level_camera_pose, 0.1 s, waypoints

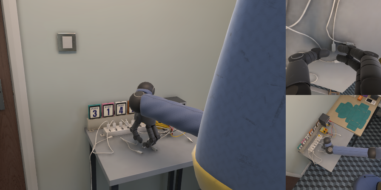R 25 579 1021, 0 100 -1, 75 -1 -66, 18, tips 0 -21 159, 15 20 160, -15 19 160. Base. Camera 602, 1 31 95, 100 -4 0
R506645505500600499575499434018t500500500i500500500m500500500 B500500500

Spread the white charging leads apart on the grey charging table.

R506650505501600500573499431018t500501500
